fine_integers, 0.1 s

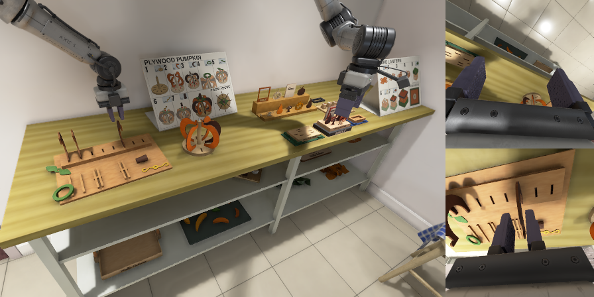R -156 -302 142, 0 0 -100, 16 99 0, 20. L 413 164 280, 5 -4 -100, 12 -99 4, 94. Base. Camera 612 -541 555, -57 58 -59, 67 74 7
-15588,-30150,14167,-2566,-31291,-70,1952,41337,16445,27983,30957,1838,710,9400,0,0,0

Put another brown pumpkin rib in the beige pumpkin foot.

-15498,-30041,13467,-2579,-31288,-63,1952,41338,16440,27983,30955,1838,709,9400,0,5,0
